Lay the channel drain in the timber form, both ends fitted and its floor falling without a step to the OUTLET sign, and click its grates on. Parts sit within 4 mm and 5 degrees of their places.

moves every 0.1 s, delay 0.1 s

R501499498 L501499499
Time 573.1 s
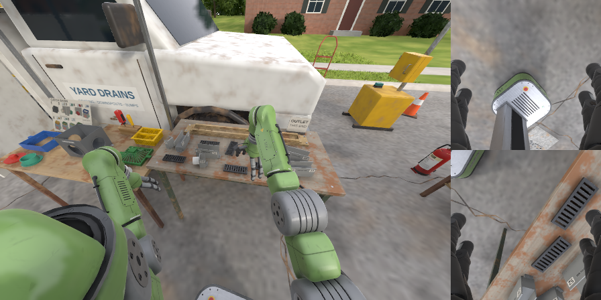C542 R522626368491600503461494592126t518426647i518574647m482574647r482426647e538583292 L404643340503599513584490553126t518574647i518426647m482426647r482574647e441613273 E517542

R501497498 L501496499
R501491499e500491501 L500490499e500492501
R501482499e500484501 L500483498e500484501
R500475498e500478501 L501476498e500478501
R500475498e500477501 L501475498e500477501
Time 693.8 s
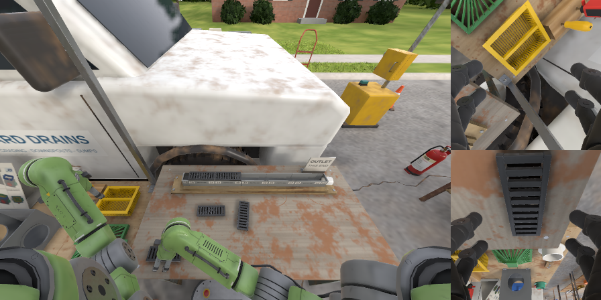C545 R432683288457590500500500400095t519445647i518556647m482556647r482445647e528631252 L354637333468589531432455557096t518557647i518445647m482444647r482557647e423618266 E500545

R501499499
hold
R499503499t500506500i500494500m500495500r500505500
R496509499t500512500i500489500m500490500r500511500
R493514499t500512500i500488500m500489500r500512500
R492518499i500488500m500489500r500512500
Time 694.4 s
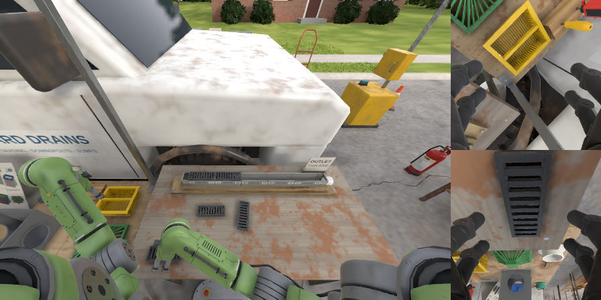C545 R430686288457590500500500400081t519452647i518549647m482550647r482451647e526631253 L354637333468589531432455557096t518557647i518445647m482444647r482557647e423618266 E500545

R492518500i500488500m500489500r500512500
R493515500t500503500i500488500m500488500r500512500
R496510499t500505500i500488500m500488500r500512500
R499505498t500508500i500495500m500494500r500505500 L502498499
R500501499500500500500t500512500i500495500m500495500r500505500
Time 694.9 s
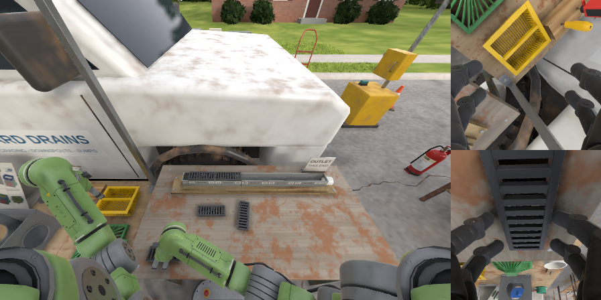C545 R427694288457590500500500400056t519460647i518532647m482534647r482468647e523632254 L354637333468589531432455557096t518557647i518445647m482444647r482557647e424618266 E500545

Rt500507499i500489498m500489498r500511498
Rt500521494i500465487m500467488r500533488
Rt500534486i500447471m500452473r500548473
Rt500537485i500448471m500459476r500540475
R504495501t500536487i500452477m500480491r500519490
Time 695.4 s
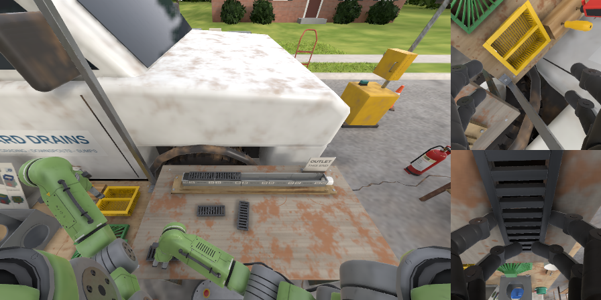C545 R426694288457590500500500400049t519465646i518530646m482506637r482496637e523632254 L354637333468589531432455557096t518557647i518445647m482444647r482557647e423617266 E500545

R509487505t500529491i500460484m500489497r500511497
R519482513t500522495i500468490m500496501r500504501
R532481523501500500500t500517497i500473493m500502502r500499502
R542483532502500500500t500513498i500479495m500506503r500495503
R548486537t500510498i500482496m500509503r500492503
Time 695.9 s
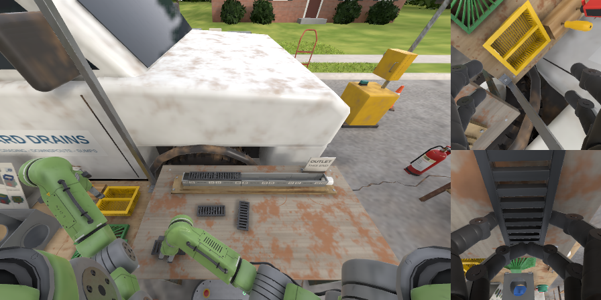C545 R437687296457590501500501400050t519464647i518530647m482507641r482494641e530632254 L355637333468589531432455557096t518557647i518445647m482444647r482557647e424617266 E500545

R550487538502500500500t500509499i500486497m500510503r500490503
R550487538t500508499i500488498m500509503r500491503
R550488538502501500500
R551488539t500512498i500483496m500499499r500501499
R551488539502500499500t499516497i500477494m500491497r500509497
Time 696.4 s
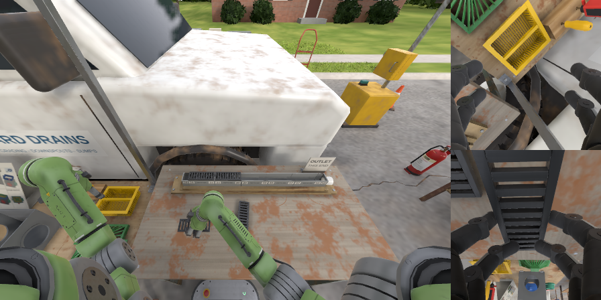C545 R463680316456590504499504400051t519463647i518531647m482519645r482483645e538631254 L354637333468589531432455557096t518557647i518445647m482444647r482557647e423617266 E500545

R551487539502500499500t499517497i500475493m500489496r500511496
R551488539502500500500m500492497r500508497
R551488539502501500500t500515497i500479494m500499499r500501499
R551488539502501499500t500512498i500483496m500506502r500494502
R551487539502500499500t501509499i500486497m500509504r500491504
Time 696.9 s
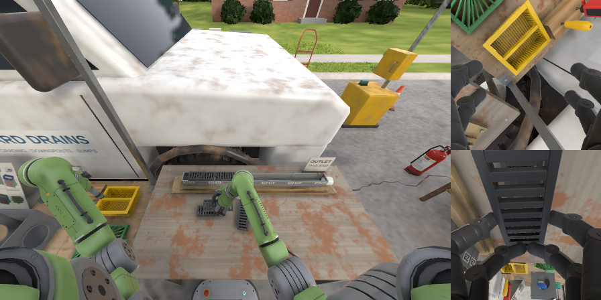C545 R490673338456590506499506400051t518464647i518530647m482509641r482492641e540628262 L354636333468589531432455557096t518557647i518445647m482444647r482557647e423617266 E500545

R551487539502500499500t500508499i500488498m500509504r500490504
R551487538m500507502
R551487538502501500500t500510499i500485497m500501500r500499500
R551487538503501500500t500512498i500482495m500496498r500504498
R549490537t500515497i500479494m500492497r500508497
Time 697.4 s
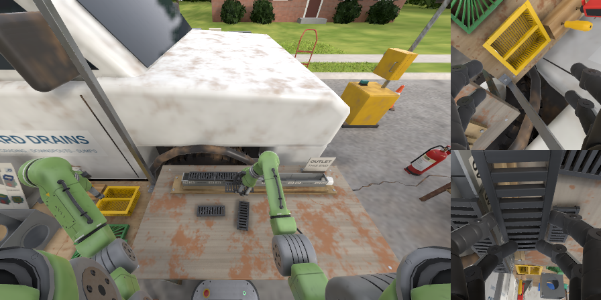C545 R518667359456589509499509400051t518463647i518530647m482519645r482482645e547622279 L354637333468589531432455557096t518557647i518445647m482444647r482557647e423617266 E500545

R546493534502500499500i500478494
R537498527t500514497i500480494m500497499r500504499
R524506518t500512497i500482495m500501500r500499500
R512508509t500510498i500485496m500505501r500495501
Rt500509499i500487497m500506502r500493502
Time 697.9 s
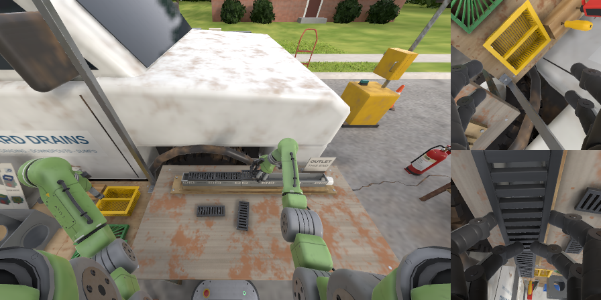C545 R536667374456589510499511401051t518464647i518530647m482513643r482489643e553617291 L354636332468589531432455557096t518557647i518445647m482444647r482557647e423617265 E500545

Rt500510499i500485497m500504502r500496502
Rt500514498i500480495m500497500r500503500
R500500499501500500500t500518496i500474492m500490496r500511496
Ri499475492m500490496r500510496
Rt500515497i499478494m500497499r500503498
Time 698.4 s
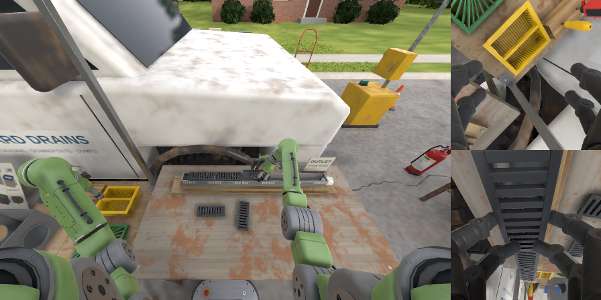C545 R537667374457589511499512401050t518464647i518530647m482511642r482490642e553618291 L354636333468589531432455557096t518557647i518445647m482444647r482557647e423617266 E500545

R500501499500500501500t500511498i499484496m500506502r500493502
R499504499500500502500t500508499i499486497m500510504r500490504
R499506500499500502500t500507499i499488497m500510503r500490503
R499507499t500508499i499487497m500506502r500495502
R500506498500500501500t500512498i499483495m500498499r500502499
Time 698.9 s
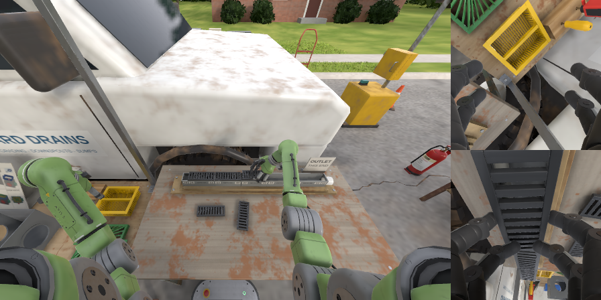C545 R536670375454588510499511401051t518463647i518530647m482518645r482483644e553618292 L354636333468589531432455557096t518557647i518445647m482444647r482557647e423617266 E500545

R500502496t500517497i499476493m500490497r500510497
R501501497499500500500t500521495i499472490m500485494r500515494
R501502499495500500500i499472491r500511495
R500502501492500500500t500518496i499476493m500497499r500503499
R500502503492500500500t500515497i499481495m500505502r500495502
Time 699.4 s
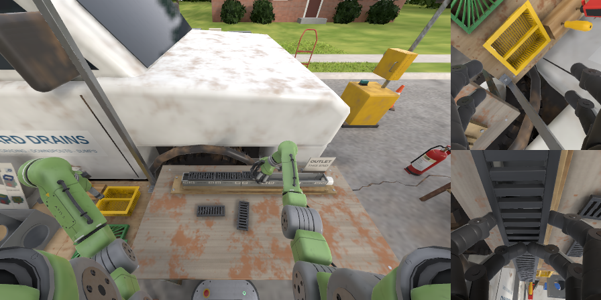C545 R536671374454588507499507400050t518463647i518529646m482507640r482494640e554618293 L354636333468589531432455557096t518557647i518445647m482444647r482557647e423617266 E500545

R499502503494500500500t500512498i499484496m500508503r500492503
R499500501t500510498i499486497m500509503r500491503
Rt500508499i499487498m500508503r500492503
Rt500510499i499484497m500503501r500497501
R500501499t500513498i499479495m500496499r500504499
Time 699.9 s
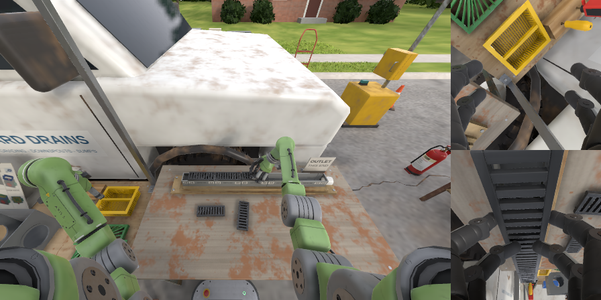C545 R536672375454589499499498400051t518464647i518531647m482516644r482485644e554613299 L354636333468589531432455557096t518557647i518445647m482444647r482557647e423617266 E500545

R500501499t500516497i499475493m500491497r500509497
Ri499475493
R500502499500500498500t501514497i499478494m500498499r500502499
R499504499500499495500t501511498i498482495m500504501r500496501
R498506499499499492500t501508499i498485497m500508503r500492503
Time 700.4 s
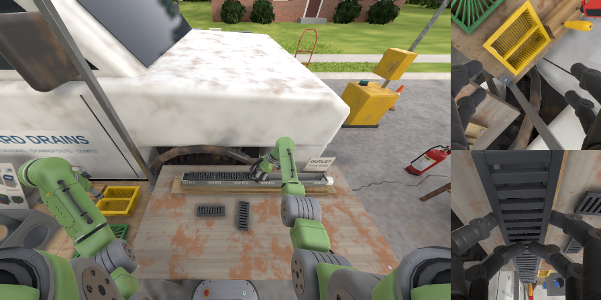C545 R536672375455589500499499400050t518464647i518531647m482510642r482492642e553613299 L354636333468589531432455557096t518557647i518445647m482444647r482557647e423617266 E500545

R498508499499500491500t500506499i498487497m500509503r500491503
R498512499499500490500i498487498
R497519498499500487500t500509499i498484497m500501500r500499501
R498523497499500488500t500512498i500480496m500497500r500502500
R499524497t500517496i500473492m500490498r500507498
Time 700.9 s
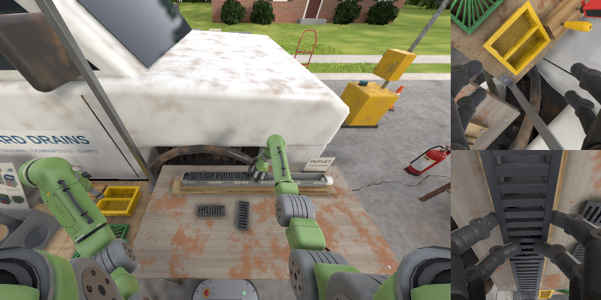C544 R535673378474597500499499400051t518465647i518532647m482517642r482486642e548614302 L354636334468589532432455557096t518557647i518445647m482444647r482557647e423618268 E500545

R500519497t500519496i500470491m500488498r500510498
R500508497t500520495i500468490m500486497r500512497
R500501498t500522495i500468490m500488498r500509498
Rt500519496i500471492m500498501r500502501
Rt500514497i500477494m500503502r500496502
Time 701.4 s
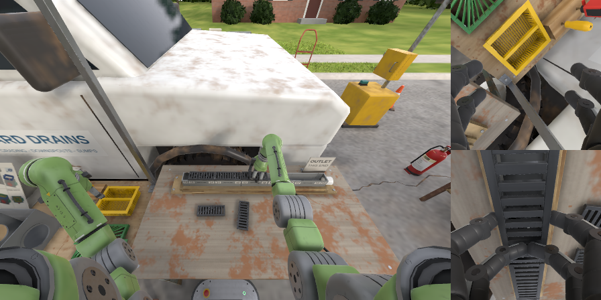C545 R535673375477597498499498400050t518466646i518531647m482507640r482495640e547613299 L354637333468589531432455558096t518557647i518445647m482444647r482557647e423617265 E500545

Rt500510499i500481496m500507504r500492504
R500501498t500508499i500484497m500510504r500490504
Rt500507499i500487497m500511504r500488504
Rt500507499i500489498m500512504r500488504
Rt500503500i500494499m500505502r500495502
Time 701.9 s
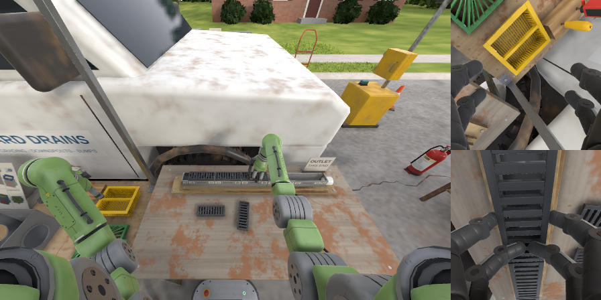C545 R535673376477597498499498400051t518464647i518531647m482511642r482490642e547613299 L354636333468589531432455557096t518557647i518445647m482444647r482557647e423617266 E500545

Rt500501500i500499500m500498500r500502500
R500502498t500499500i500501500m500498500r500502500
Rt500498500i500501500m500499500r500501500
Rt500498500i500502500m500501500r500499500
Rt500497500i500503500m500502500r500497500
Rt500493500i500507499m500518503r500482503
Rt500488499i500512499m500536504r500463504
Rt500484499i500516499m500549502r500449502
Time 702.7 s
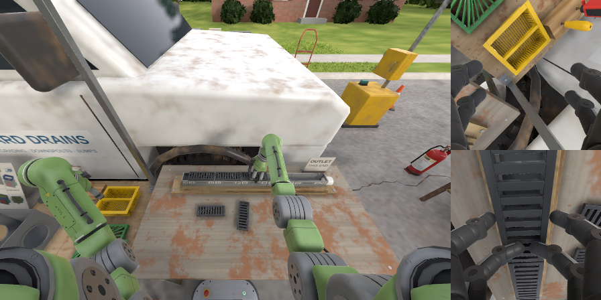C545 R534673375477597498499498400061t518459647i518535648m482512641r482489641e547613299 L354636333468589531432455557096t518557647i518445647m482444647r482557647e423617266 E500545

R501503498t500483500i500518500m500555498r500442498
Rt500489500i500513500m500531498r500447494
Rt500496500m500504501r500486499
Rt500502500m500490503r500510503
Rt500504500m500489503r500519506
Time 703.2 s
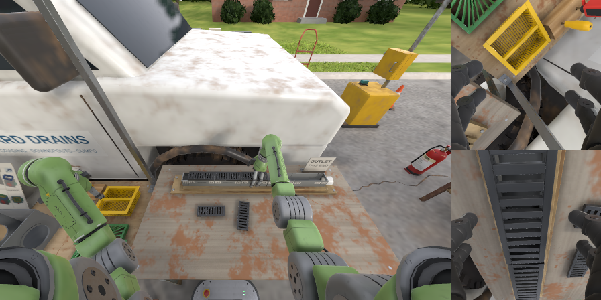C545 R534674375477597498499498400100t518439647i518555647m482568644r482424641e547613299 L354636333468589531432455557096t518557647i518445647m482444647r482557647e423617265 E500545

R500498498500500500500t500504500
Rr500507502
R501499499m500498500
hold
R499496497r500501500
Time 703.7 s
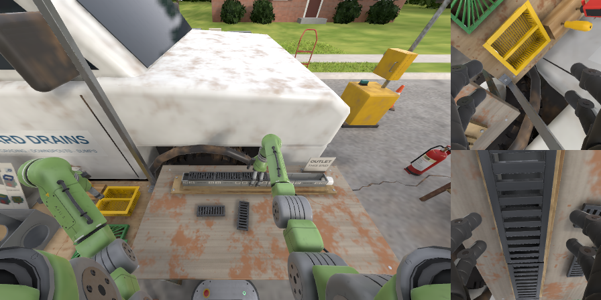C545 R534673375477597498499498400096t518444647i518556647m482556647r482443647e547613299 L354636332468589531432455557096t518557647i518445647m482444647r482557647e423617266 E500545

R494489494501500501500
R485485486502500503500e496507487 Le500499501
R473486476503500504500
R464489468503500506500
R458492463503499507500
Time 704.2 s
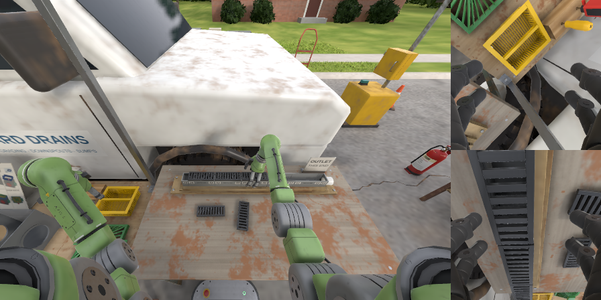C545 R525667368473596502499501400096t518444647i518556647m482556647r482444647e544618288 L354636332468589531432455557096t518557647i518445647m482444647r482557647e423617265 E500545

R455494461503499507500
R454494462502499507500
R454496463499499506500
R454499463497498505500
R456507466497498505500
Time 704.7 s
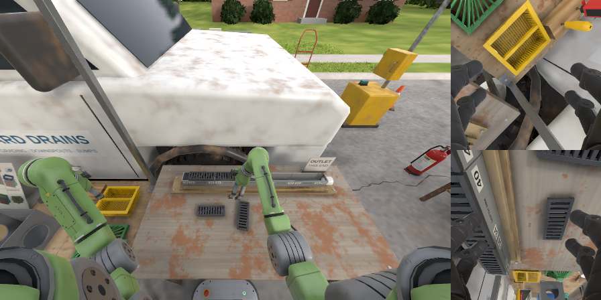C545 R503664350464593505499505400096t518444647i518556647m482556647r482444647e540623273 L354636333468589531432455557096t518557647i518445647m482444647r482557647e423617266 E500545

R459517470497499505500
R466527476497499504500
R474534483
R482534490
R490527496499500501500
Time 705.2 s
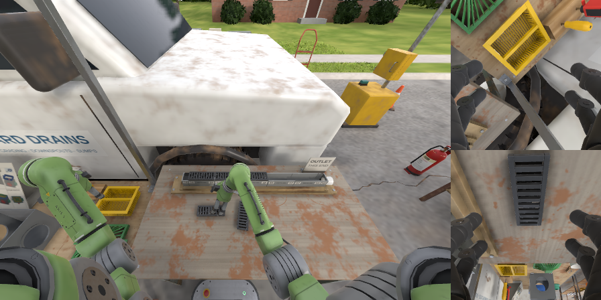C545 R482677336458591500502500400096t518444647i518556647m482556647r482444647e537629265 L354636333468589531432455557096t518557647i518445647m482444647r482557647e423617266 E500545

R496516499
R500506499
R501501499
hold
hold
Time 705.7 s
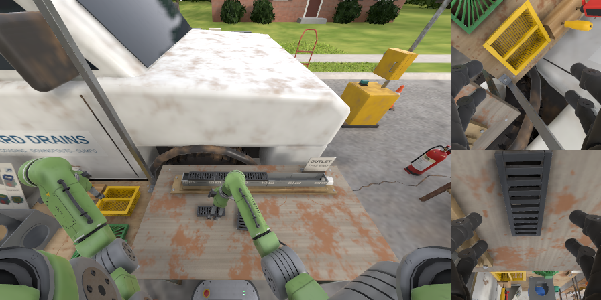C545 R479683335458591499501500400096t518444647i518556647m482556647r482444647e536630265 L354636333468589531432455557096t518557647i518445647m482444647r482557647e423617266 E500545

R498505499t500505500i500495500m500494500r500505500
R496512499501500500500t500510500i500490500m500489500r500511500
R493517499t500511500i500489500m500488500r500512500
R492518499t500508500i500489500m500488500r500512500
R493516499t500505500i500489500m500488500r500512500
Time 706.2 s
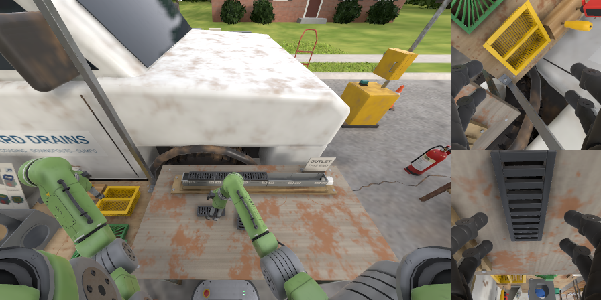C545 R477688335458591500502500400080t518453647i518548647m482547647r482453647e536631265 L354636333468589531432455557096t518557647i518445647m482444647r482557647e423617266 E500545

R495512499t500504500i500489500m500488500r500512500
R498507499t500505500i500488500m500488500r500512500
R500502499t500507500i500490500m500495500r500505500
Rt500511500i500495500m500495500r500505500
R501500499t500504499i500494499m500494499r500506499
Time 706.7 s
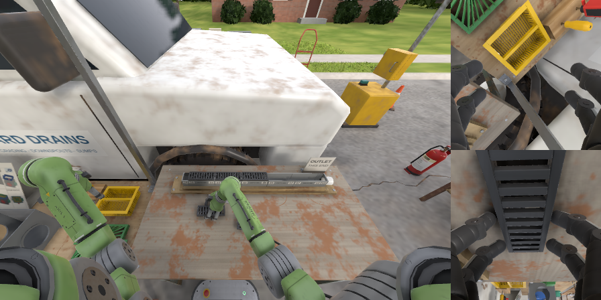C545 R475694335458591500502500400055t518462647i518533647m482531647r482468647e535632266 L354636333468589531432455557096t518557647i518445647m482444647r482557647e423617266 E500545

Rt500518496i500472491m500472491r500529491
Rt500532488i500451476m500455477r500546477
R501498499t500540483i500445467m500453470r500547469
R501489499500501500500t500535486i500451474m500476486r500524485
R503477500500502500500t500533489i500455479m500483493r500517492
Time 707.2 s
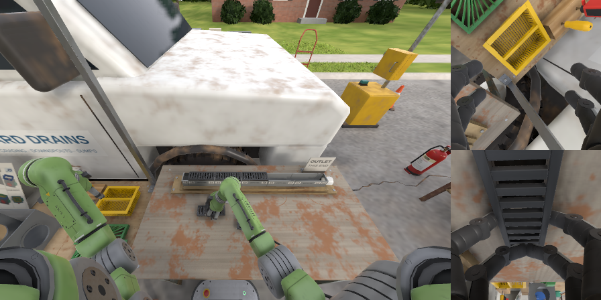C545 R475694335458591500501500400049t518465646i518530646m482505637r482495638e535632266 L354637333468589531432455557096t518557647i518445647m482444647r482557647e423617266 E500545

R509463502500507500500t500526493i500463486m500491498r500509498
R517455504500514500500t500519497i500472492m500498502r500502502
R526457508499522500500t500514498i500477495m500503503r500497503
R533464510498528500500t500511498i500482496m500507503r500494503
R536474512499531501500t500509499i500485497m500509503r500492503
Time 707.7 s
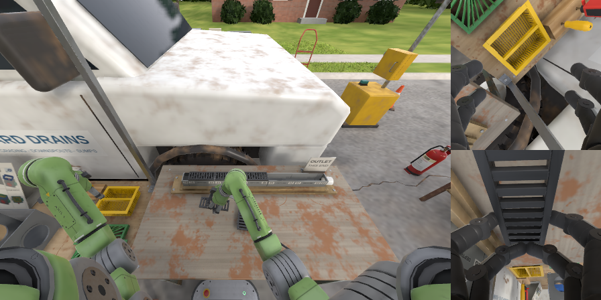C545 R483673339459591510475500403050t518465647i518531647m482507642r482493642e539628261 L354636333468589531432455557096t518557647i518445647m482444647r482557647e423617266 E500545

R537482513499532501500t500508499i500488498m500510503r500491503
R537487513499533501500t500507499i500489498m500508502r500491502
R537491513499533500500t500506499i500491499m500506502
R538495513499533500500t500508499i500488498m500502500r500498500
R538497513499533501500t500511498i500483496m500496498r500505498
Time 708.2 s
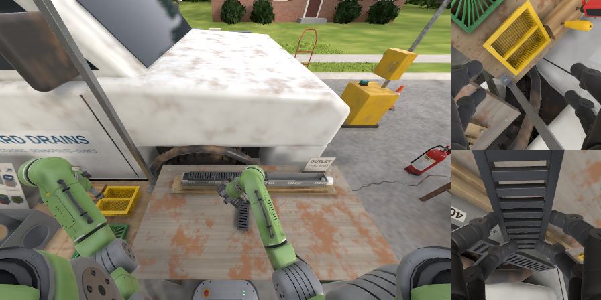C545 R503665347471591531424497435052t518464647i518531647m482519645r482481645e542627255 L354636333468589531432455557096t518557647i518445647m482444647r482557647e423617266 E500545

R537499512500533501500t500516497i500477494m500489496r500511496
R537500512500532500500i500477493m500489496r500511496
R537500513500533501500i500478494m500493498r500506498
R536500514500533501500t500513498i500481495m500501501r500499501
R536500514500533501500t500510499i500485497m500506503r500494503
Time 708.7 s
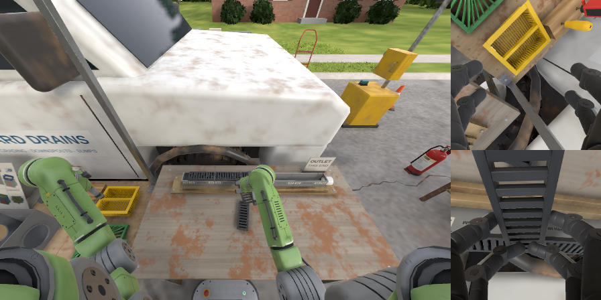C545 R522665354489590541401495486051t518464647i518531647m482509641r482492641e543626254 L354636333468589531432455557096t518557647i518445647m482444647r482557647e423617266 E500545

R537501513500533500500t500508498i500487497m500509503r500491503
R537501513501533500500t500507499i500489498m500508503r500492503
R536501513501533501500t500507499i500491498m500507502r500493502
R537500514501533501500t500508499i500489498m500502501r500498501
R537500514501533501500t500512498i500484496m500495498r500505498
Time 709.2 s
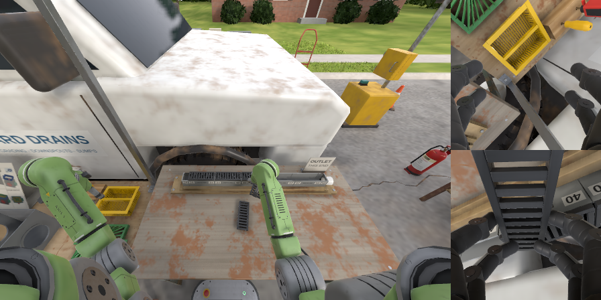C545 R545666362516590540415492552052t518463647i518531647m482518645r482482645e543624264 L354636333468589531432455557096t518557647i518445647m482444647r482557647e423617266 E500545

R537500514501533500500t500516497i500479494m500490496r500510496
R536500514501533500500i500478494m500490496r500510496
R537500514501533500500t500514497i500480494m500496498r500504498
R536500514502532500500t500512498i500483496m500502501r500497501
R535500514502530500500t500509499i500486497m500507503r500493503
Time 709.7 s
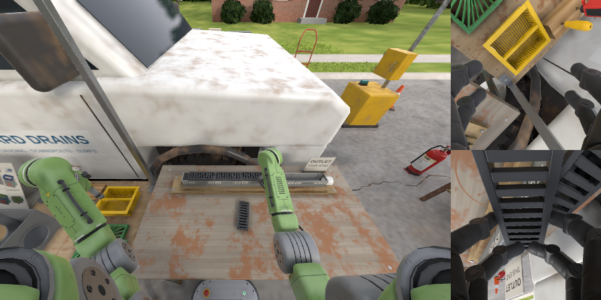C545 R565667370536590524461491592051t518464647i518531647m482509642r482491642e545618280 L354636333468589531432455557096t518557647i518445647m482444647r482557647e423617266 E500545

R531500512502528500500t500508499i500489498m500508503r500492503
R524499509501521500500t500507499i500490498m500507502r500493502
R516499505501514500500r500496501
R508499502501507500500t500510498i500486497m500499500r500501500
Rt500513497i500481495m500493498r500507498
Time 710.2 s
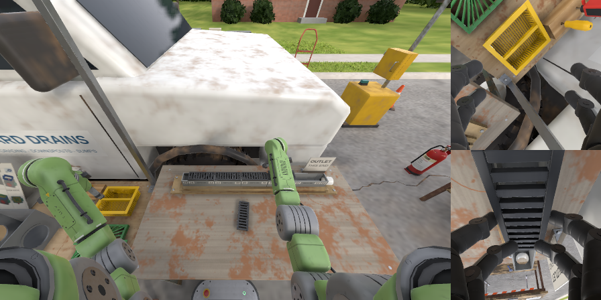C545 R578667375543590510499489599052t518464647i518531647m482518645r482482645e548613291 L354636332468589531432455557096t518557647i518445647m482444647r482557647e423617265 E500545

Rt500516497i500478494m500490497r500511497
Rt500515497r500508497
R500500499t500512498i500482496m500499500r500501500
R499503500500500498500t500509499i500486497m500506502r500494502
R499506500500500497500t500508499i500488498m500509503r500491503
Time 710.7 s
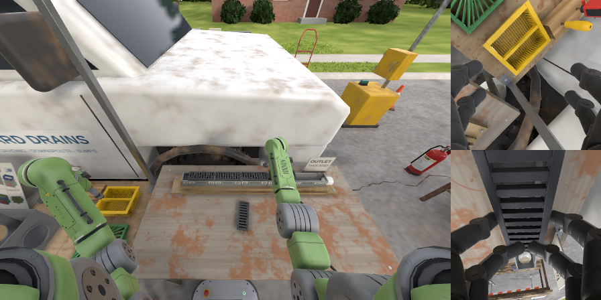C545 R578667375543590510500489599051t518464647i518531647m482510643r482490643e548613292 L354636333468589531432455557096t518557647i518445647m482444647r482557647e423617266 E500545

R499507499t500507499i500490498m500508502r500492502
R499507498t500506499i500491498m500506501r500494501
R500504497t500507499i500489498m500502501r500498501
R501501496500500500500t500511498i500484496m500496499r500504499
R501501498497500500500t500515497i500477494m500489496r500511496
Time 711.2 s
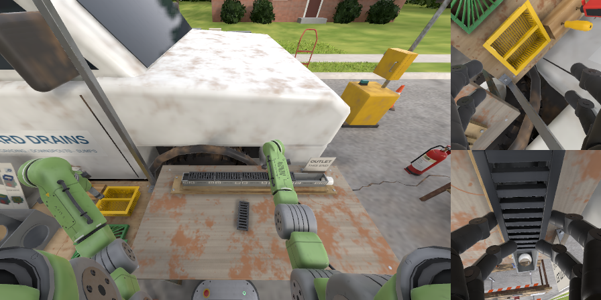C545 R578670375546589510500489599052t518464647i518531647m482519645r482481645e547614291 L354636332468589531432455557096t518557647i518445647m482444647r482557647e423617265 E500545

R501502501493500500500t500516497i500476493m500488496r500511496
R500503503492500500500t500513498i500479495m500494498r500506498
R500503503493500500500t500510498i500483496m500503501r500497501
R499501501496500500500t500508499i500486497m500508503r500493503
R499500499t500507499i500488498m500509503r500491503
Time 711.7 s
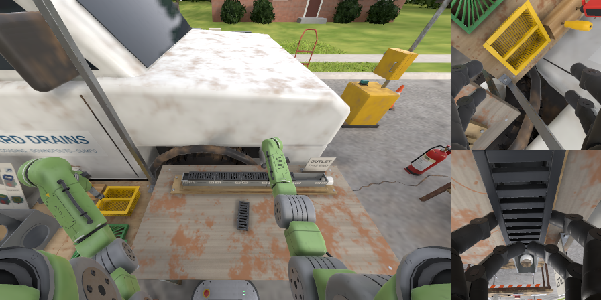C545 R578672376546589500500500600051t518464647i518531647m482509642r482491642e547609299 L354636333468589531432455557096t518557647i518445647m482444647r482557647e423617265 E500545

R499500498t500504500i500494499m500511503r500489503 L501499498
Rt500507499i500490498m500504501r500495501
Rt500511498i500485497m500497499r500503499
Rt500515497i500479494m500489496r500511496
R501501499500500501500t500520495i500472491m500483493r500517493
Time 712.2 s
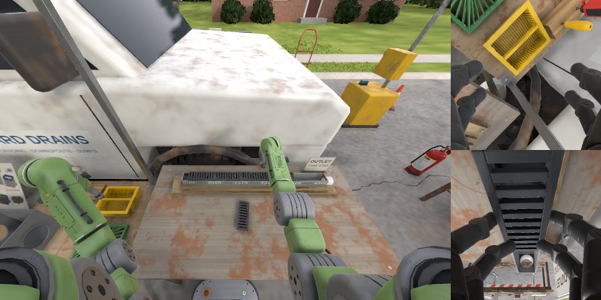C545 R577672376546589499500501600051t518464647i518531647m482518645r482482645e547609300 L354636332468589531432455557096t518557647i518445647m482444647r482557647e423617265 E500545

R502502500500500504500t500519496i500474492m500488495r500512495
R502504500499500508500t500512498i500484496m500503501r500497501
R503506500499500510500t500509499i500488498m500511505r500489505
R504509499500500510500t501507499i500490498m500512504r500488504
R505515499500500512500m500508503r500492503
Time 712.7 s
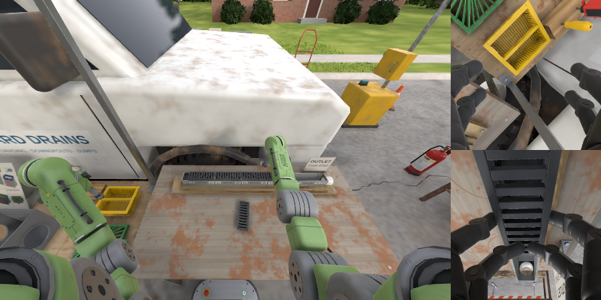C545 R578673377535594499500501600051t518463647i518530647m482513643r482487643e551607301 L354637333468589531432455557096t518557647i518445647m482444647r482557647e423617266 E500545

R505522498499500514500t501512499i500486498m500502501r500499501
R504523498499500510500t500517497i500480495m500497500r500505500
Rt500524495i500471491m500489497r500514497
R502513498t500528492i500465486m500483494r500519494
R501503498t500527493i500466487m500485495r500517495
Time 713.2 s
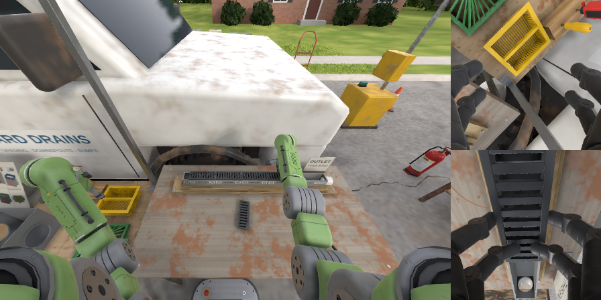C544 R579673379523597500500500600050t518464647i518529647m482509640r482490640e555606304 L355637334468589532432455557096t518557647i518445647m482444647r482557647e424618268 E500545

R501500499t500522495i500470490m500495499r500505499
Rt500517497i500477494m500502502r500499502
R500500497t500514497i500482495m500506503r500494503
Rt500511498i500486497m500509504r500491504
R501501498t500508499i500490498m500507503r500493503
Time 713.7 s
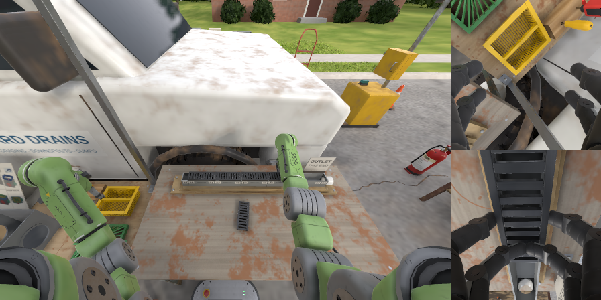C545 R578673377521598499500501600051t518463647i518530647m482507641r482493641e554606301 L354636333468589531432455557096t518557647i518445647m482444647r482557647e423617266 E500545

Rt500503500i500496500m500501501r500499501
Rt500499500i500499500m500499500r500501500
Rt500499500i500501500m500500499r500500499
Rt500499500i500502500m500501500r500499500
Rt500498500i500502500m500503500r500498500
Rt500495499i500505499m500510502r500491502
Rt500489499i500510499m500529505r500472505
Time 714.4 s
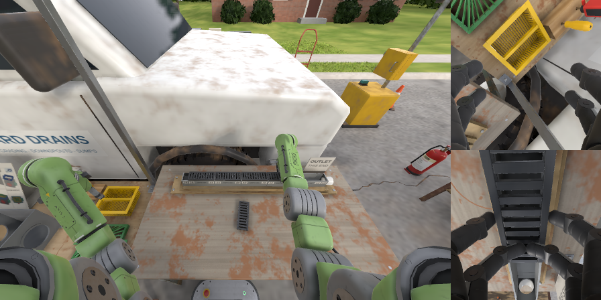C545 R578673376521598499500501600057t518460647i518532647m482508640r482492640e554606301 L354636333468589531432455557096t518557647i518445647m482444647r482557647e423617266 E500545

Rt500486499i500514499m500546505r500454505
Rt500484500i500517500m500557501r500444501
Rt500486500i500516500m500557496r500444495
Rt500493500m500517499r500448492
R502500499t500499500m500494502r500489499
